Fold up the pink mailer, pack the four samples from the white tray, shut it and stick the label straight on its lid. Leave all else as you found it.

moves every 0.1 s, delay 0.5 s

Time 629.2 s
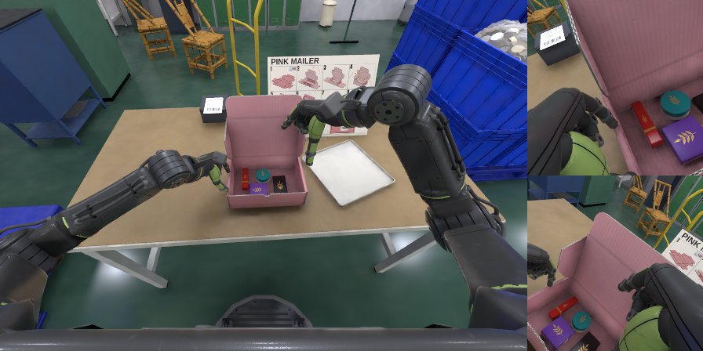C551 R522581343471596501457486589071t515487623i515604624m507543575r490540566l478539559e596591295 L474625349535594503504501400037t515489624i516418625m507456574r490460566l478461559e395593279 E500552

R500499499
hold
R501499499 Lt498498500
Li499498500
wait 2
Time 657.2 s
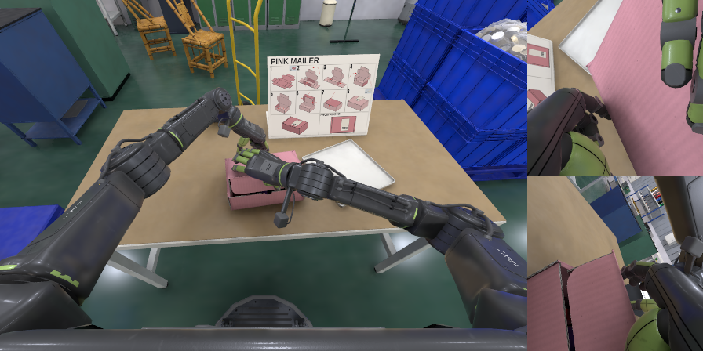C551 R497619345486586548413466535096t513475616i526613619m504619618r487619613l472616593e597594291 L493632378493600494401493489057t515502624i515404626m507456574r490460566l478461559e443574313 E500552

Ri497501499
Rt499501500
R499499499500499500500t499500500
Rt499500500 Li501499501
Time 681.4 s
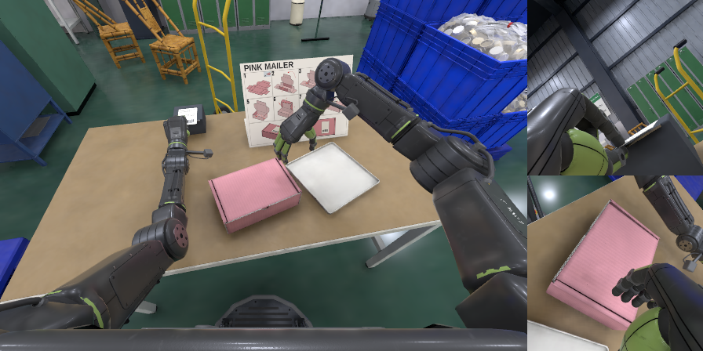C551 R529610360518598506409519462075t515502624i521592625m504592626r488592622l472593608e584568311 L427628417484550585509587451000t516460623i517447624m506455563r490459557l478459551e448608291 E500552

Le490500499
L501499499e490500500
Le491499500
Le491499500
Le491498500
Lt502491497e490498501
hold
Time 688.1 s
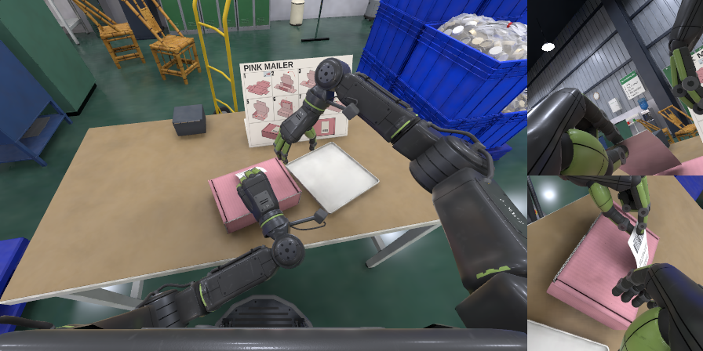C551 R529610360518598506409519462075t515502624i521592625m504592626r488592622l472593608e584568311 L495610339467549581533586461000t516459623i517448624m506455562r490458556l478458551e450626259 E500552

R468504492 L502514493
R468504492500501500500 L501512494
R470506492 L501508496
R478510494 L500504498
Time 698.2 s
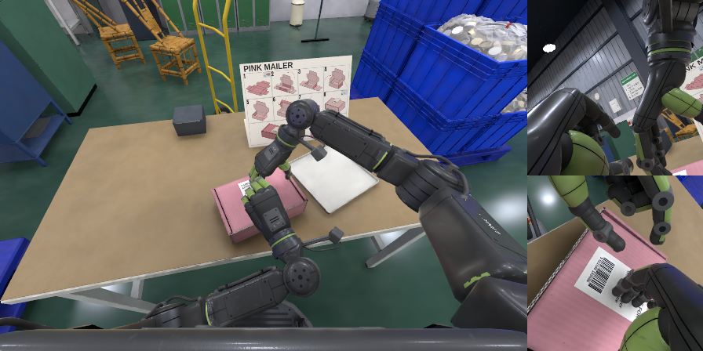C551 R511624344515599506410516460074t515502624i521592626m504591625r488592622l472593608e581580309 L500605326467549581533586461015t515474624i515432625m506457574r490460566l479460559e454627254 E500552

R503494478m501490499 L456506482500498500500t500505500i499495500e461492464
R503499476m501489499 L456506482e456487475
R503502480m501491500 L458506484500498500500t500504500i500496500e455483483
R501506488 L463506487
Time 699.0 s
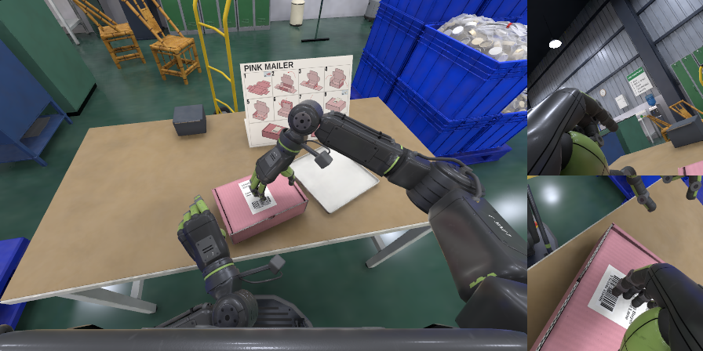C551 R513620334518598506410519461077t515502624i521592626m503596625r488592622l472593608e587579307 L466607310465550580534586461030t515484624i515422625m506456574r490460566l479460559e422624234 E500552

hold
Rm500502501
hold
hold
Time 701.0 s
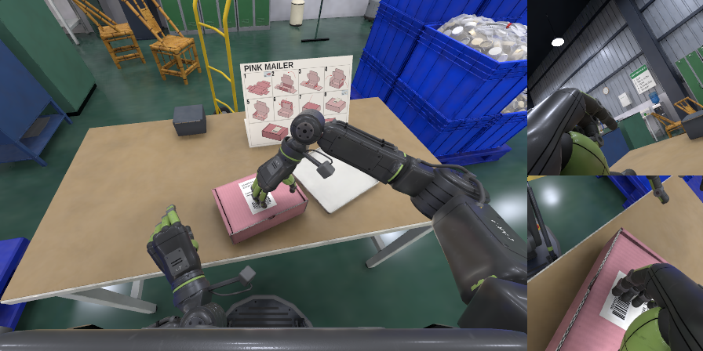C551 R513622331518598506410519461076t515502624i521592626m504594626r488592622l472593608e589581305 L454609306464550579535586462033t515486624i515420625m506456574r490460566l479460559e410618229 E500552

R542486515
R541486515
R541486515
R540486515
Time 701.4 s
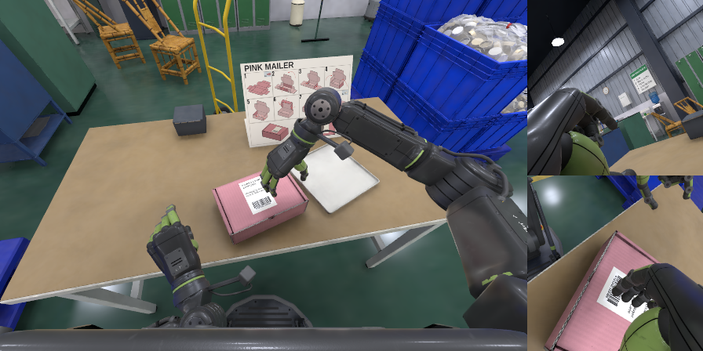C551 R522611335518598506410519461075t515502624i521592626m504592625r488592622l472593608e594574305 L454609306464550579535586462033t515486624i515420625m506456574r490460566l479460559e410618229 E500552

R534488513
R526490509
R514494504
R504497501
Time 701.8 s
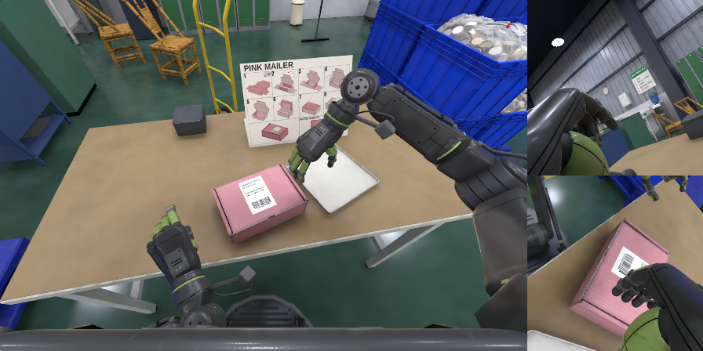C551 R540605341518598506410519461075t515502624i521592626m504592625r488592622l472593608e603570301 L454609306464550579535586462033t515486624i515420625m506456574r490460566l479460559e410618229 E500552

hold
hold
hold
hold
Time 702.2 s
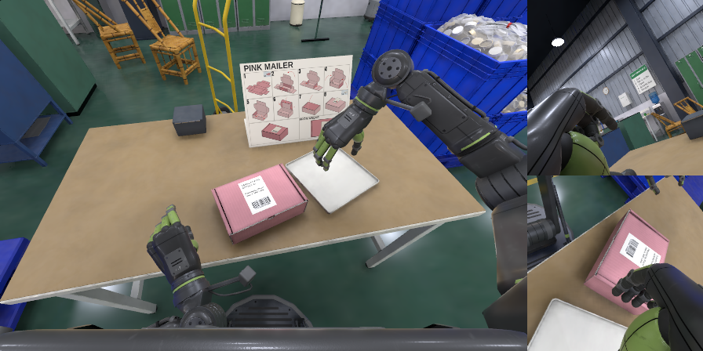C551 R556600347518598506410519461075t515502624i521592626m504592625r488592622l472593608e607566299 L454609306464550579535586462033t515486624i515420625m506456574r490460566l479460559e410618229 E500552

hold
hold
hold
hold
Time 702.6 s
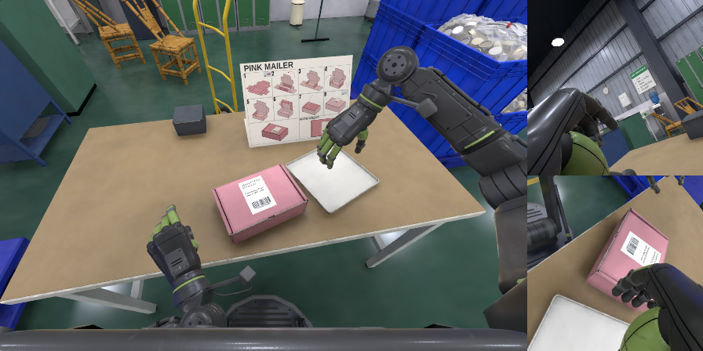C551 R557599348518598506410519461075t515502624i521592626m504592625r488592622l472593608e607566299 L454609306464550579535586462033t515486624i515420625m506456574r490460566l479460559e410618229 E500552

hold
hold
hold
hold
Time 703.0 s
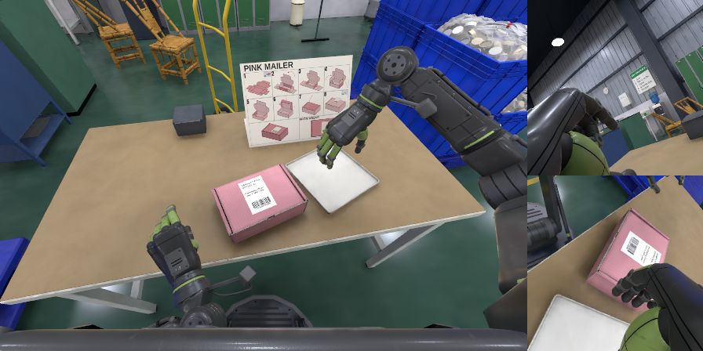C551 R556599348518598506410519461075t515502624i521592626m504592625r488592622l472593608e607566299 L454609306464550579535586462033t515486624i515420625m506456574r490460566l479460559e410618229 E500552

hold
hold
hold
hold
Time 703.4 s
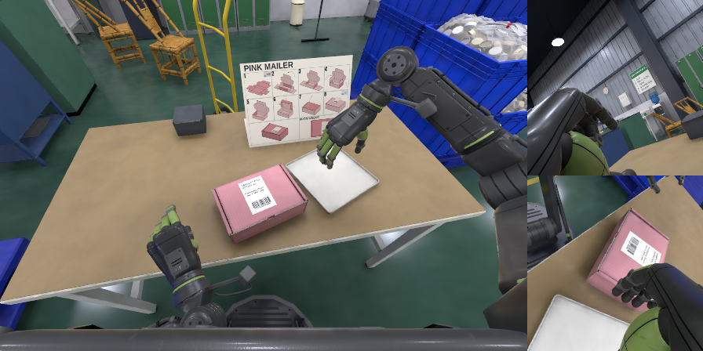C551 R556599348518598506410519461075t515502624i521592626m504592625r488592622l472593608e607566299 L454609306464550579535586462033t515486624i515420625m506456574r490460566l479460559e410618229 E500552

done
